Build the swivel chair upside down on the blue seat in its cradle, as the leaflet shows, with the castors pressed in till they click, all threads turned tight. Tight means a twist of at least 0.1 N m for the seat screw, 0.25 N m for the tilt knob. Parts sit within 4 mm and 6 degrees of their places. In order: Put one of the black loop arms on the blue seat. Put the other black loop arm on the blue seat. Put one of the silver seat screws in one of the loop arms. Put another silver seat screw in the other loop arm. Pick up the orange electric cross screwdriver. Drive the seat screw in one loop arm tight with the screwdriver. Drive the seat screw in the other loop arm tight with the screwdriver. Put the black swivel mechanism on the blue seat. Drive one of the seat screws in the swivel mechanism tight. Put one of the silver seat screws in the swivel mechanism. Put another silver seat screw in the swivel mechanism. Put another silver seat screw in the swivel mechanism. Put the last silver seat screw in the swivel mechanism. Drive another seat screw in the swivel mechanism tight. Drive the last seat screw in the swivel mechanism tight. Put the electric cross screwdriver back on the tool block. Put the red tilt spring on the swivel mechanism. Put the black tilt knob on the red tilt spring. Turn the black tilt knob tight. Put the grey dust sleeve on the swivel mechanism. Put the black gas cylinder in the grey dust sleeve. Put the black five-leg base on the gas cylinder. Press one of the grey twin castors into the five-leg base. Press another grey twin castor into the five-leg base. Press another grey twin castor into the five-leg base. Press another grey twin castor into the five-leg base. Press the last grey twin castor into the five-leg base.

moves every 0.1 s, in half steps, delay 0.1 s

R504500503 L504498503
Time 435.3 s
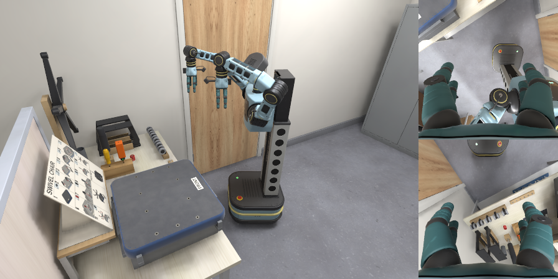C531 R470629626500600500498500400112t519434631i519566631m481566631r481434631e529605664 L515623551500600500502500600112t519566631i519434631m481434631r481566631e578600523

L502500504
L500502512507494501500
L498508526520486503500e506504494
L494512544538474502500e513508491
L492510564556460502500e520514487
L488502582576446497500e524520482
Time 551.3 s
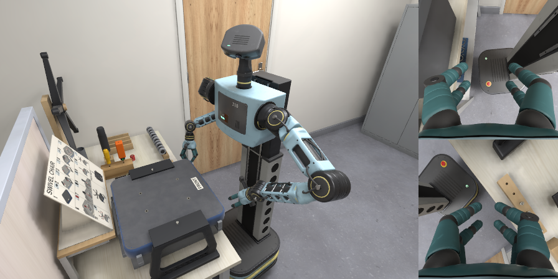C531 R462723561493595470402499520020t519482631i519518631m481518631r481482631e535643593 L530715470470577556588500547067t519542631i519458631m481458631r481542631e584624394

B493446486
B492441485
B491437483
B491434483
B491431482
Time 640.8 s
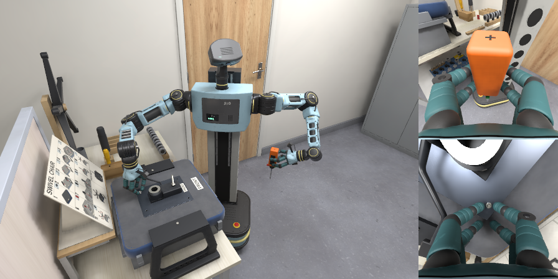C531 R415688454500600500453500412017t519484631i519518631m481513630r481481631e398643528 L589704528415540534537500593035t518527630i519476630m481475630r481526631e636632567

Li503539480m503541477r503460480
Rm500502500 Li503539480m503541477r503460480
Li503539479m503541476r503460479
Rm500501500 Li503539479m503541476r503460479
Li503539480m503541477r503460480
Li503539480m503541477r503460480
Li503539480m503541477r503460480
Li503539479m503541476r503460479
R501486502 Li503539479m503541476r503460479
R499472503 Li503539480m503541477r503460480
R497456511500504500500 Li503539480m503541477r503460480
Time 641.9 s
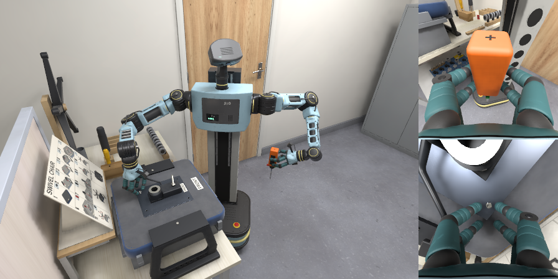C531 R415686454500600500453500412020t519482631i519519631m481518631r481482631e398642528 L589704528415540534537500593035t518527630i519476630m481475630r481526631e636632567

R491448521499510498500 Li503539480m503541477r503460480
R483446539499514498500 Li503539479m503541476r503460479
R477450554498516496500 Li503539479m503541476r503460479
R476460556499514498500 Li503539480m503541477r504460480
R480472547499510498500 Li503539480m503541477r504460480
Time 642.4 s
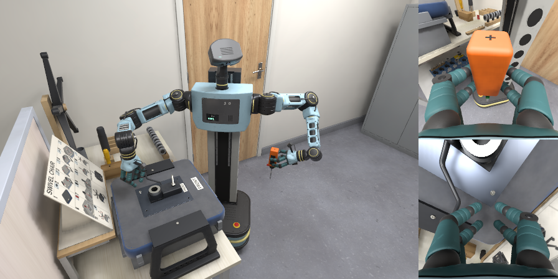C531 R412676461501600498446499416020t519482631i519519631m481518631r481482631e393638534 L589704528415540534537500593035t518527630i519476630m481475630r481526631e636632567

R487484530 Li503539480m503541477r504460480
R493492515 Li503539479m503541476r504460479
Li503539479m503541476r504460479
Li503539480m503541477r504460480
Li503539480m503541477r504460480
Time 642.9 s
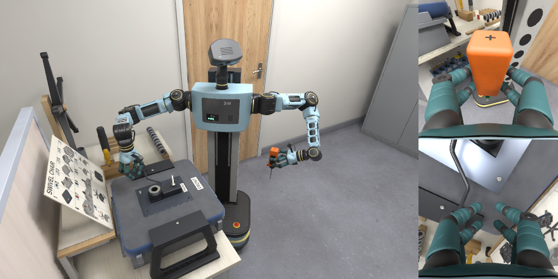C531 R410674465501600498444499417020t519482631i519519631m481518631r481482631e392637538 L589704528415540534537500593035t518527630i519476630m481475630r481526631e636632567

Li503539480m503541477r504460480
Li503539479m503541476r504460479 B497501497
Li503539479m503541476r504460479 B488507488
Li503539480m503541477r504460480 B476515475
Li504539480m503541477r504460480 B464522462
Li504539480m503541477r504460480 B455527452
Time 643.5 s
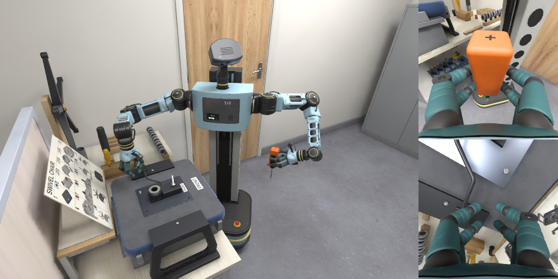C531 R409675476502600499440500420020t519482631i519519631m481518631r481482631e397637555 L591704530417540538542500591035t518527630i519476630m481475630r481526631e642632568

R506496506 Li504539479m503541476r504460479 B451530448
Li504539479m503541476r504460479 B452530449
Li504539480m503541477r504460480 B457527454
Li504539480m503541477r504460480 B465522462
Li504539480m503541477r504460480 B476515475
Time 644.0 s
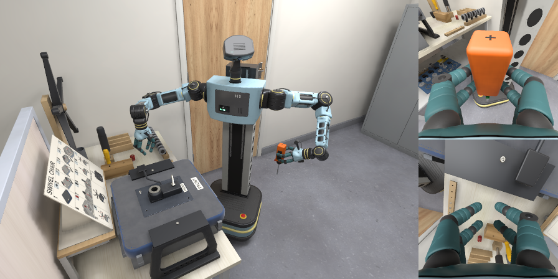C531 R416673521501600498426499433020t519482631i519519631m481518631r481482631e416637596 L605704540425540553558500581035t518527630i519476630m481475630r481526631e659632566

Li504539479m503541476r504460479 B490506489
Li504539479m503541476r504460479
Li504539480m503541477r504460480
Li504539480m503541477r504460480
Li504539479m503541476r504460479
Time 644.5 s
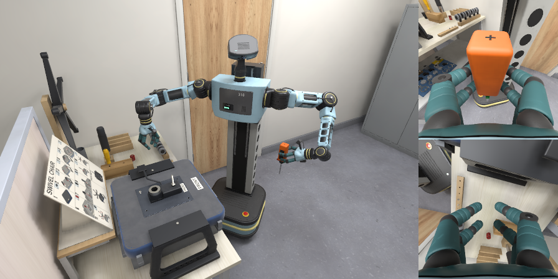C531 R416674525501600498424500434020t519482631i519519631m481518631r481482631e418637600 L605704539427540555560500580035t518527630i519476630m481475630r481526631e661632565

Li504539479m503541476r504460479
Li504539480m503541477r504460480
Li504539480m503541477r504460480
Li504539479m503541476r504460479
Li504539479m503541476r504460479
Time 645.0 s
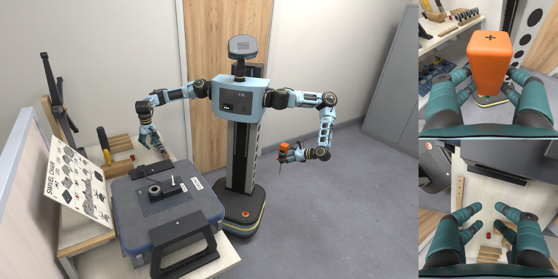C531 R417674525501600498425500434020t519482631i519519631m481518631r481482631e418637600 L606704540426540555560500580035t518527630i519476630m481475630r481526631e661632566

Li504539479m503541476r504460479
Li504539480m504541477r504460480
Li504539480m504541477r504460480
R500500504 Li504539479m504541476r504460479
R502498512501506502500 Li504539479m504541476r504460479
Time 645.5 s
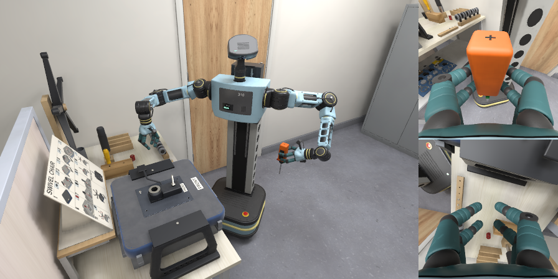C531 R417674525501600498424500435020t519482631i519519631m481518631r481482631e418637600 L606704540426540555560500580035t518527630i519476630m481475630r481526631e661632566

R505496525501514502500 Li504539479m504541476r504460479
R506494540504526503500 Li504539480m504541477r504460480
R506494553506534503500 Li504539480m504541477r504460480
R508494564506542503500 Li504539479m504541476r504460479
R509494570506546503500 Lt499472489i504539479m504541476r504460479
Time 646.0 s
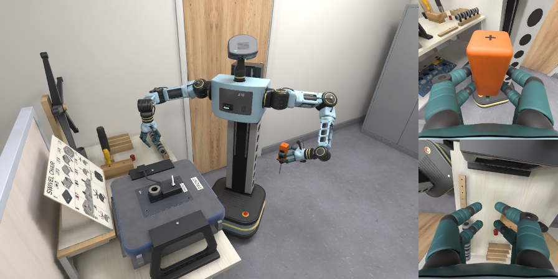C531 R418673534498600501412499452020t519482631i519519631m481518631r481482631e418634607 L606704540426540555560500580035t518527630i519476630m481475630r481526631e661632566

R512494571508548502500 Li504539479m504541476r504460479
R513498573508548502500 Li504539480m504541477r504460480
R513500570510548501500 Li504539480m504541477r504460480
R513504566509550500500 Li504539479m504541476r504460480
R515506560506550499500 Li504539479m504541476r504460480
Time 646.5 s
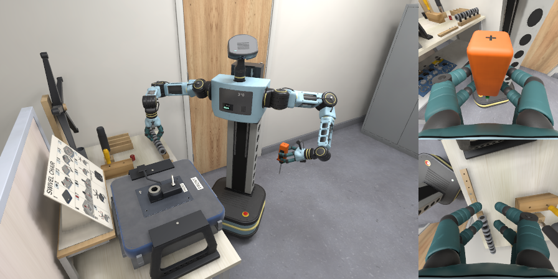C531 R420673547498600507402499481020t519482631i519519631m481518631r481482631e418627619 L606704540426540555560500580035t517527630i519476630m481474630r481526631e661632566

R516510558506550499500 Li504539480m503541477r504460480
R518514554506550499500 Li504539480m503541477r504460480
R519518551506548499500 Li504539479m503541476r504460480
R522524545505548497500 Li504539479m503541476r504460480
R522528540504550498500 Li504539479m503541476r504460480
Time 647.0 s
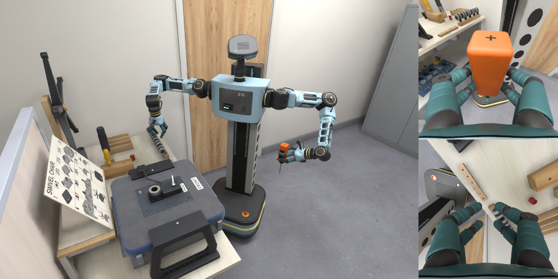C531 R424676558501599511401499516020t519482631i519519631m481518631r481482631e421620628 L606704540426540555560500580035t517527630i519476630m481474630r481526631e661632566

R524534535502550499500 Li503539479m503541476r504460480
R526538531502550499500 Li503539479m503541476r504460480
R528542526500550500500 Li503539479m503541476r504460480
R529546520499550498500 Li503539479m503541476r504460480
R531550515497550499500 Li503539479m503541476r503460480
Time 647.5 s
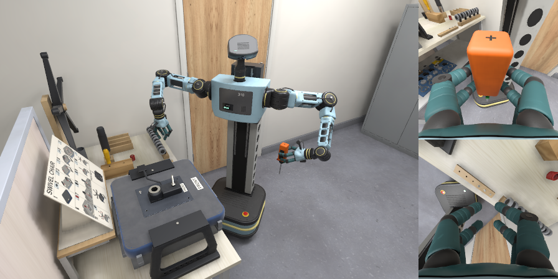C531 R430685564506599510415500553020t519482631i519519631m481518631r481482631e424615633 L606704540426540555560500580035t517527630i519476630m481475630r481526631e661632566

R534556511498548501500 Li503539479m503541476r503460480
R533562507496548502500 Li503539479m503541476r503460480
R533566502496548502500 Li503539479m503541476r503460480
R533570498496550502500 Li503539479m503541476r503460480
R535574497497550504500 Li503539479m503541476r503460480
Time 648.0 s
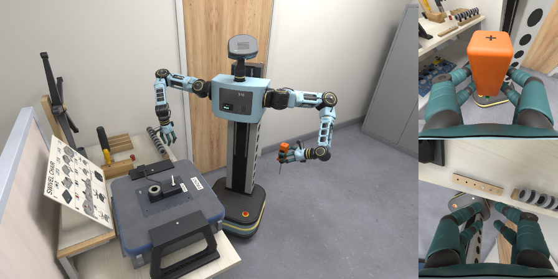C531 R436697565507600506436500577020t519482631i519519631m481518631r481482631e423616632 L606704540426540555560500580035t517527630i519476630m481475630r481526631e661632566

R534578495496550505500 Li503539479m503541476r503460480
R532582492495548507500 Li503539479m503541476r503460480
R529586491495548507500 Li503539479m503541476r503460480
R526590490497548506500 Li503539479m503541476r503460480
R523588492497546506500 Li503539479m503541476r503460480
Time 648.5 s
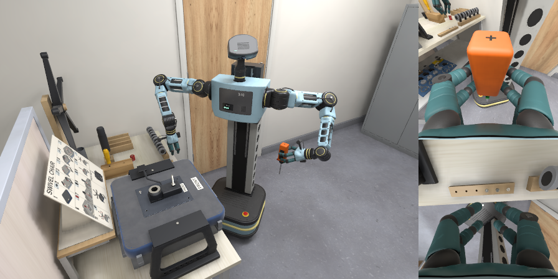C531 R442715563504600502466499594020t519482631i519519631m481518631r481482631e421625627 L606704540426540555560500580035t517527630i519476630m481474630r481526631e661632566

R517584493497544506500 Li503539479m503541476r503460480
R511574496497536506500 Li503539479m503541476r503460480
R508560498498530505500 Lt501472489i503539479m503541476r503460480
R504542500498520505500 Li503539479m503541476r503460480
R503526501499514503500 Li503539479m503541476r503460480
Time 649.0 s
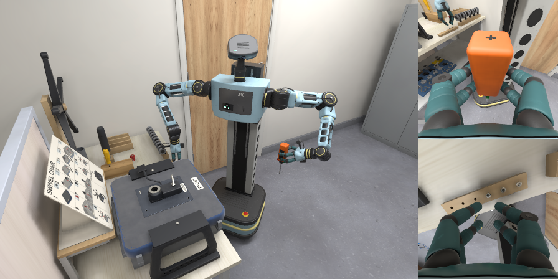C531 R445730562501600500492500600020t519482631i519519631m481518631r481482631e420635623 L606704540426540555560500580035t518527630i519476630m481475630r481526631e661632566

Lt500472489i503539479m503541476r503460480
Li503539480m503541477r503460480
Li503539480m503541477r503460480
Li503539479m503541476r503460480
Li503539479m503541476r503460480
Li503539479m503541476r503460480
Li503539479m503541476r503460480
Li503539479m503541476r503460480
Li503539479m503541476r503460480
Li503539479m503541476r503460480
Li503539479m503541476r503460480
Li503539479m503541476r503460480
Li503539479m503541476r503460480
Li503539479m503541476r503460480
R496506502 Li503539479m503541476r503460480
R492516502 Li503539479m503541476r503460480
